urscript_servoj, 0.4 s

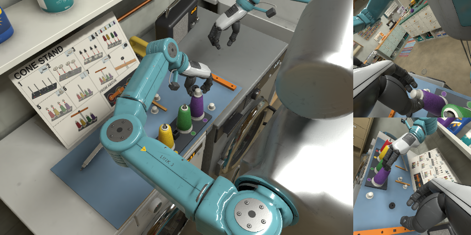R joints 97 78 -81 112 107 -64 -23, 446 -306 213, 1 0 -100, 57 82 0, 26, tips 16 26 124, 21 66 125, 4 68 125. L joints 91 4 -83 77 111 -68 -53, 414 -115 156, 1 -5 -100, 50 87 -4, 28, tips 15 -26 125, 21 -68 126, 4 -69 126. Torso joints 309. Base. Camera 64 435 859, 38 -47 -79, -78 -62 0
servoj([1.6999, 1.3647, -1.4066, 1.9532, 1.8729, -1.1229, -0.4080]) # right
rq_move(187) # right
set_thumb([0.016, 0.026, 0.124]) # right
set_index([0.021, 0.066, 0.125]) # right
set_middle([0.004, 0.068, 0.125]) # right
servoj([1.5803, 0.0730, -1.4444, 1.3487, 1.9384, -1.1829, -0.9236]) # left
rq_move(181) # left
set_thumb([0.015, -0.026, 0.125]) # left
set_index([0.021, -0.068, 0.126]) # left
set_middle([0.004, -0.069, 0.126]) # left
set_torso([0.309])
set_base([0.000, 0.000, 0.0000])

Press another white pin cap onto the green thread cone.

servoj([1.6773, 1.3673, -1.4223, 2.0147, 1.8147, -1.0765, -0.3144]) # right
rq_move(181) # right
set_thumb([0.016, 0.025, 0.124]) # right
set_index([0.021, 0.068, 0.125]) # right
set_middle([0.004, 0.069, 0.125]) # right
servoj([1.6061, 0.0880, -1.4224, 1.3678, 1.9492, -1.2032, -0.8962]) # left
rq_move(179) # left
set_thumb([0.015, -0.025, 0.125]) # left
set_middle([0.004, -0.068, 0.126]) # left
set_base([0.000, 0.000, 0.0001])
